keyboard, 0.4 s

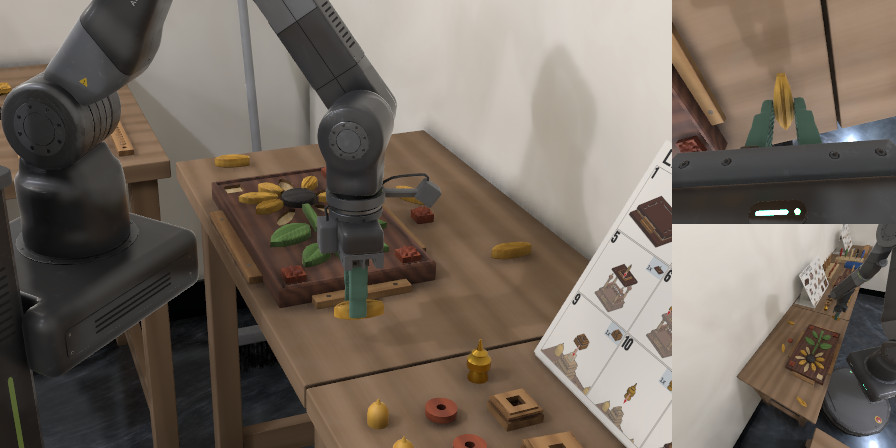R 25 618 1056, 1 100 -1, 16 -2 -99, 21. Camera 679, 0 44 90, 100 0 0

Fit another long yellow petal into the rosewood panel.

> a26 r36 w80 q18 x6
